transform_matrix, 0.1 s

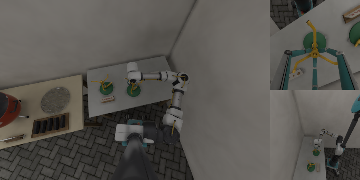R 467 43 174, 2 0 -100, 68 73 1, 26, tips 0 -20 199, 16 9 199, -17 9 199. Base. Camera 78 -1 1029, 36 2 -93, 6 -100 0
matrix: -0.733 0.680 0.016 0.467 0.680 0.733 0.000 0.043 -0.012 0.010 -1.000 0.174; gripper: 0.026; thumb: 0.000 -0.020 0.199; index: 0.016 0.009 0.199; middle: -0.017 0.009 0.199
base: 0.000 0.000 0.000

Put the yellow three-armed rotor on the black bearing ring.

matrix: -0.733 0.680 0.016 0.467 0.680 0.733 0.001 0.043 -0.011 0.011 -1.000 0.167; gripper: 0.011; thumb: 0.000 -0.013 0.197; index: 0.005 0.005 0.196; middle: -0.004 0.002 0.194
